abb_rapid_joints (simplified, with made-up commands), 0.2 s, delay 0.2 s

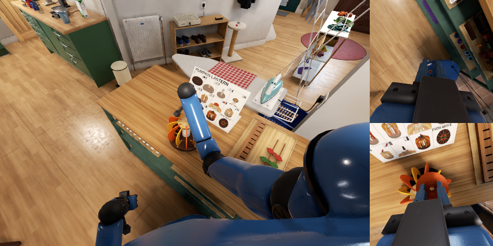R joints -5 27 92 -20 -111 57, 606 -246 1096, 15 -32 -94, -88 -48 2, 29. L joints -10 -31 128 0 -74 0, 322 173 948, 37 -6 -93, -18 -98 0, 22. Torso joints 823. Base. Camera 101 -22 1741, 57 -18 -80, -30 -95 0
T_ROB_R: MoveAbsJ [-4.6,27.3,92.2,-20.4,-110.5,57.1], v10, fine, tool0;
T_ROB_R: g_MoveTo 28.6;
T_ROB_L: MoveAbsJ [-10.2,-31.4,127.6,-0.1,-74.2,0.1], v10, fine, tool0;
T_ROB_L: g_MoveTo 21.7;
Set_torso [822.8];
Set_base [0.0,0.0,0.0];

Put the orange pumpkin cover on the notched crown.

T_ROB_R: MoveAbsJ [-9.7,30.3,86.6,-20.2,-109.0,63.5], v150, fine, tool0;
T_ROB_R: g_MoveTo 0.2;
T_ROB_L: MoveAbsJ [-10.3,-31.4,127.6,-0.1,-74.2,0.2], v10, fine, tool0;
Set_base [0.2,0.0,0.0];
